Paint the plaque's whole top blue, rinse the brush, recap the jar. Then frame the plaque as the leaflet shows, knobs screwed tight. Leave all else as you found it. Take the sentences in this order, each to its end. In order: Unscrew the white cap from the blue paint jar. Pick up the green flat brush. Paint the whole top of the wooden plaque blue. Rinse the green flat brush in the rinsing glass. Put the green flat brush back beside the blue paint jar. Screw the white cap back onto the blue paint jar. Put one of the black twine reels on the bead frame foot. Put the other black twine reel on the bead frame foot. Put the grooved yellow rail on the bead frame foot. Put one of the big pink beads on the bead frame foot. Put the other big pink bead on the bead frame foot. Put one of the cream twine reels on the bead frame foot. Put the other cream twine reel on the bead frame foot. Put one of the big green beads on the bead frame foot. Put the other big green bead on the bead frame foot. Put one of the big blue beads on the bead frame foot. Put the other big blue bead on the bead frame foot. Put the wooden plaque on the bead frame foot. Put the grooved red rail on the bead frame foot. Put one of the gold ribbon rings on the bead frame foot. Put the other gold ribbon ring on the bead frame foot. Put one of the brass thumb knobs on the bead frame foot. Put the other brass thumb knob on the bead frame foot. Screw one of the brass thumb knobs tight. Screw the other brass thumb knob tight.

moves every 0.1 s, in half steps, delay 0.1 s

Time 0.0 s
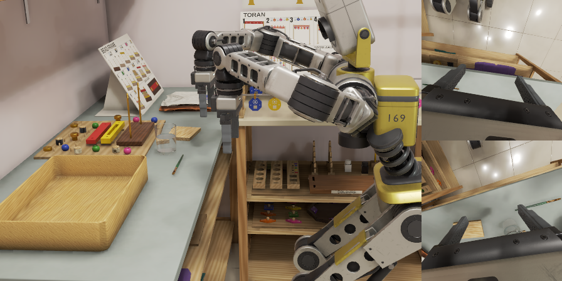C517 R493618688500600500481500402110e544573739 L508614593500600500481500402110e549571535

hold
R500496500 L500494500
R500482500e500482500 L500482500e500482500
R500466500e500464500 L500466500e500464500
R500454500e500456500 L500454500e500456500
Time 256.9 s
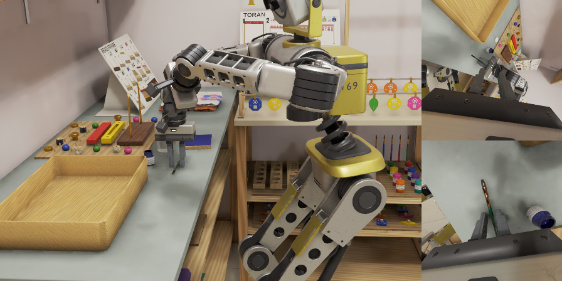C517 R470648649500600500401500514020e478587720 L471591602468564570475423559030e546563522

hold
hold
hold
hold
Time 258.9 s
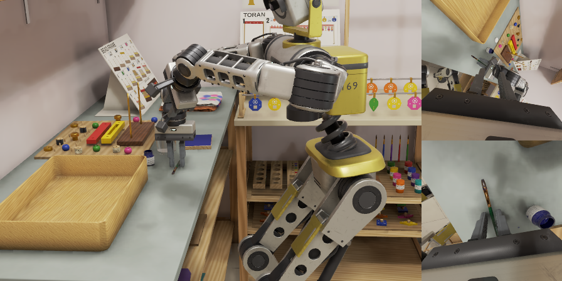C517 R470645649500600500401500514020e478585720 L470593604467565568477424561030e545563522

R512412508 L483540544475498521505e458470521
R516402515 L482546552472496524500e450462527
R516404524500506503506 L483546553472496524503e442460536
R503430535497518509500 L483546553472498524500
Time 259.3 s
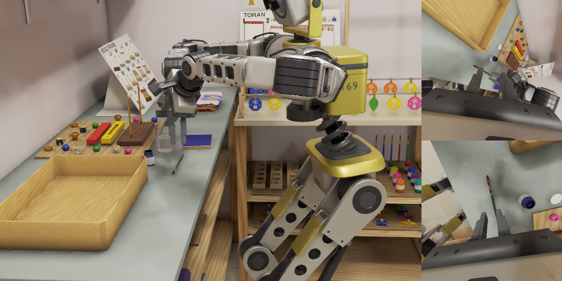C517 R473625651500600500401500514022e478575724 L467602614455571554486434574041e534555529

R485460546495528511506 L481546553471498525503
R476474552493532513500 L481548553471496525500
R475476550493534513506 L481546553471496525504
R475476550495534514500 L481542553471496525500e414508584
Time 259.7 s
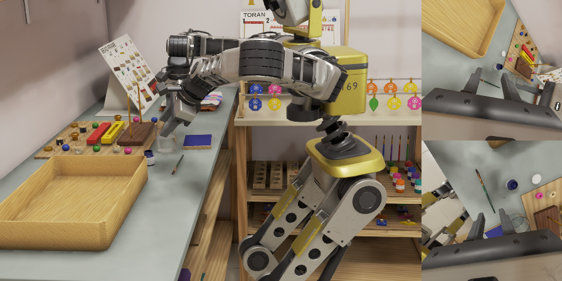C517 R470616661490599497407492535038e483571736 L463613626441571537496451587048e515553542

R473476552495534514505 L481542553474496525503e420512592
R473476552495534514500 L481542553474496525500
R475476550495532514505 L481542553471496525503
R475476550493532513500 L482542554471498525500
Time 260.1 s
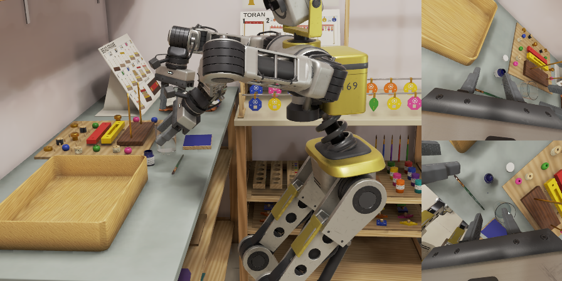C517 R464610673478597497421484559048e489570746 L459622638427565521501470595054e499557564

R475476553492534514504 L482542554472498524503e457526616
R475476553489532515500 L483540553472496524500
R475476550488532513500 L486536550474496522500
R475476550486532515500 L490528537481498518500
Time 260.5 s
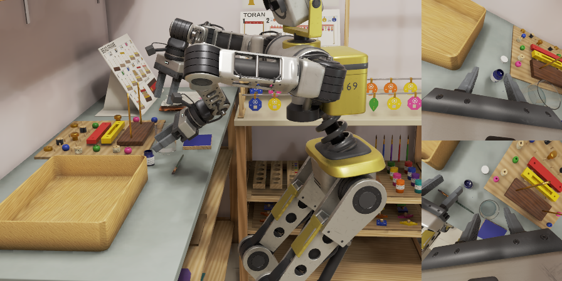C517 R459605685467594496440482578052e496570755 L455632650416553506502491600057e492564589

R475474550485530516503 L494518524486500512500
R475474550485530513500e544496538 L496510513
R475476550483530512500 L499504504499500501500
R475474550485530513500
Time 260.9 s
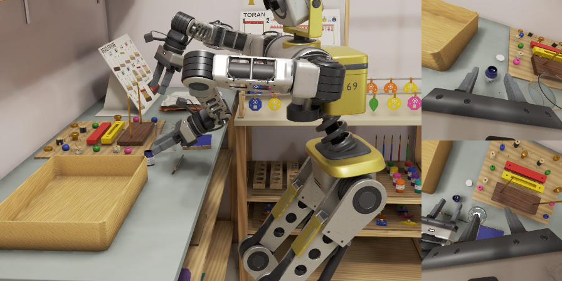C517 R453599696456590495462487592055e506569763 L453635655412547501502500600057e491568596

R476474552484530515504
R476476549484528515500
R479478546486526512500
R481482537489522509500
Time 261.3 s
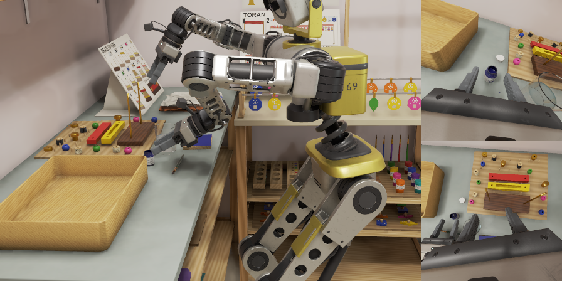C517 R448594707445584495485496599059e514571768 L453635655412547502502500600057e491568596

R487488526493516507500
R493494513
R499498504499502501500
hold
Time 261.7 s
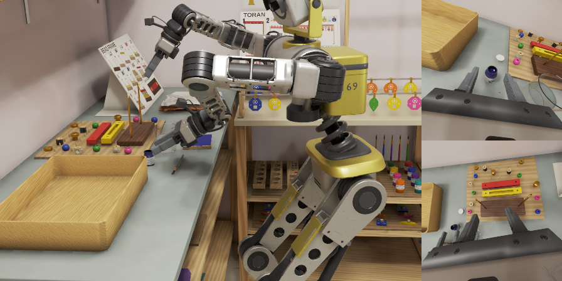C517 R445591712441581497494500600059e516571770 L453635655412547502502500600057e491567596

hold
hold
hold
hold
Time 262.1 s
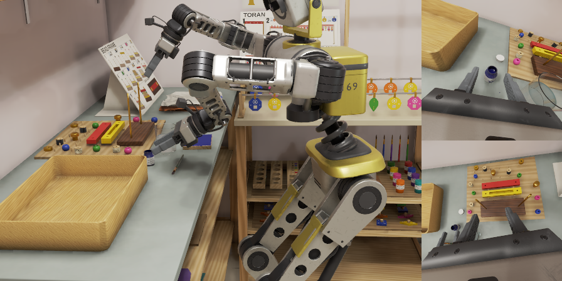C517 R445591712441581497495500600059e516571770 L453635655412547502502500600057e491567596

hold
hold
hold
hold
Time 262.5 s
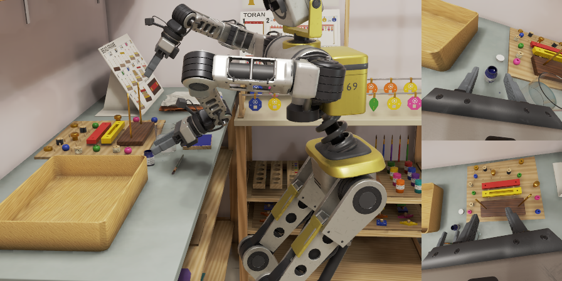C517 R445591712441581497495500600059e516571770 L453635655412547502502500600057e491567596

hold
hold
hold
hold
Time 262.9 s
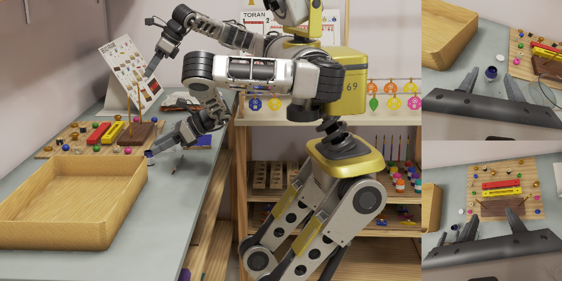C517 R445591712441581497495500600059e516571770 L453635655412547502502500600057e491567596

hold
hold
hold
hold
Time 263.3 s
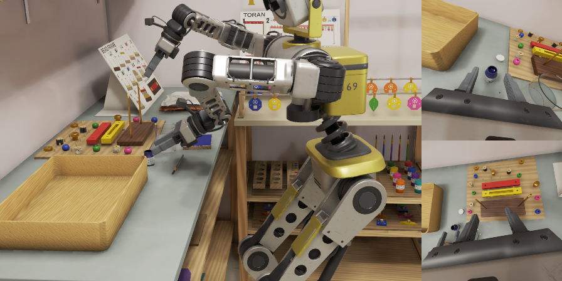C517 R445591712441581497495500600059e516571770 L453635655412547502502500600057e491567596

L493510499
L486524500
L480532501
L480536501
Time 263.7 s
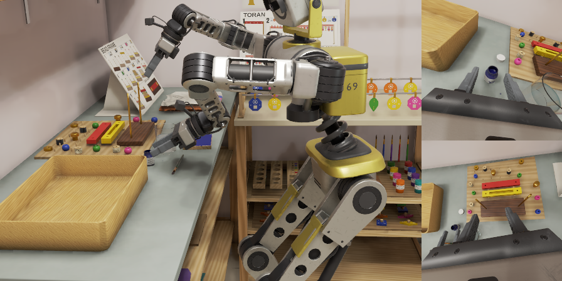C517 R445591712441581497495500600059e516571770 L451640655412547501502500600057e491571597

L482532499
L486526500e500512511
L492514500e500504508
hold
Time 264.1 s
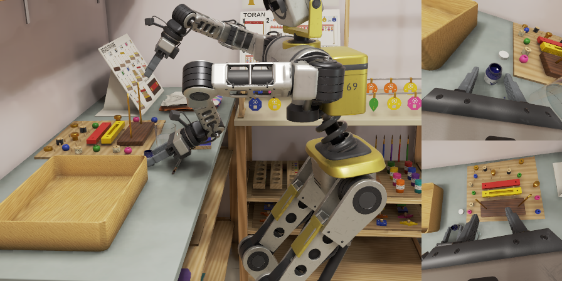C517 R445591712441581497495500600059e516571770 L447645655412547501502500600057e491574598

hold
hold
L500500500500500500460
L500500500500500500460
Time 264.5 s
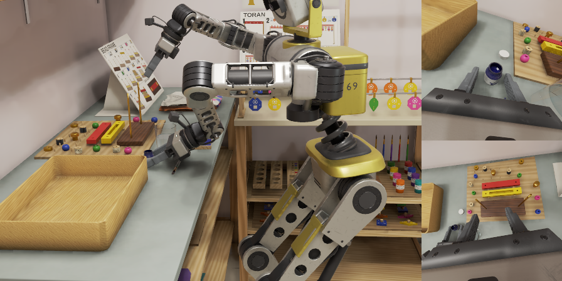C517 R445591712441581497495500600059e516571770 L447645655412547502502500600057e491574598

L500500500500500500460
L500500500500500500469
hold
hold
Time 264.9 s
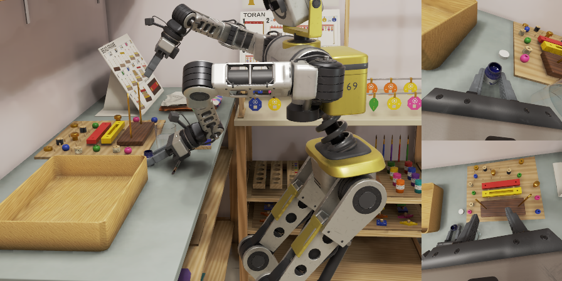C517 R445591712441581497495500600059e516571770 L447645655412547502502500600031e491574598

hold
hold
hold
hold
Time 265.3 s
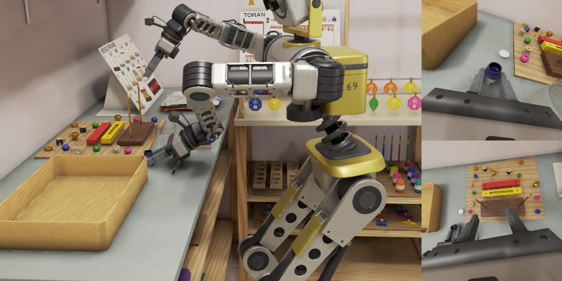C517 R445591712441581497495500600059e516571770 L447645655412547502502500600031e491574598

hold
hold
hold
hold
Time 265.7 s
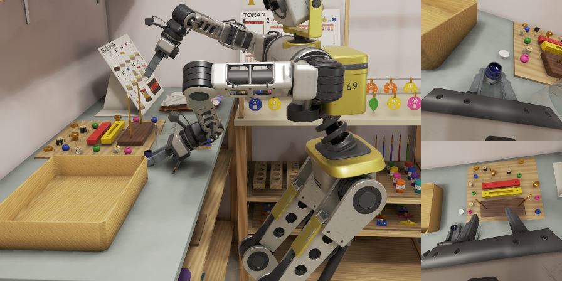C517 R445591712441581497495500600059e516571770 L447645655412547502502500600031e491574598

hold
hold
hold
hold
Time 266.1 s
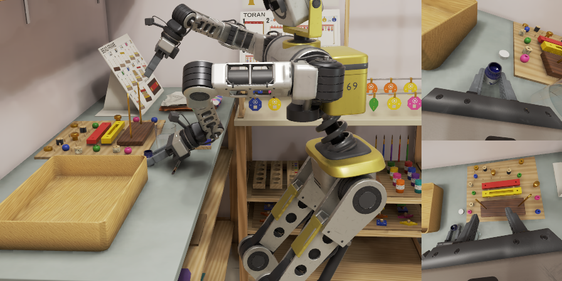C517 R445591712441581497495500600059e516571770 L447645655412547502502500600031e491574598

hold
hold
hold
hold
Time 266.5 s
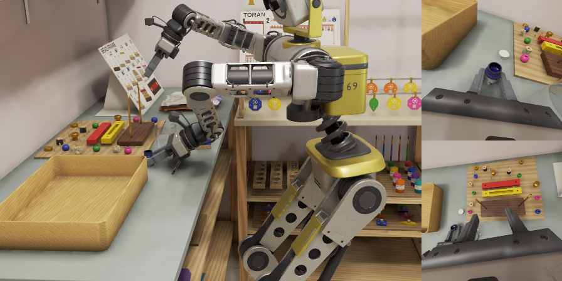C517 R445591712441581497495500600059e516571770 L447645655412547502502500600031e491574598

hold
hold
hold
hold
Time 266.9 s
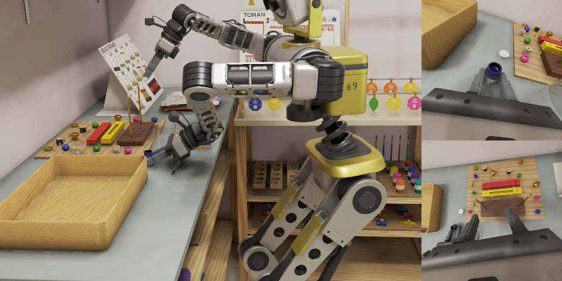C517 R445591712441581497495500600059e516571770 L447645655412547502502500600031e491574598

hold
hold
hold
hold
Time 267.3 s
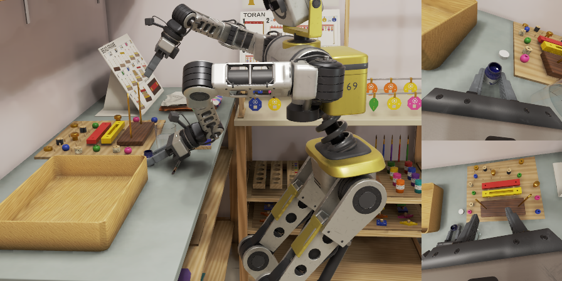C517 R445591712441581497495500600059e516571770 L447645655412547502502500600031e491574598

hold
hold
R498500490504494498500
R494502480507488496500
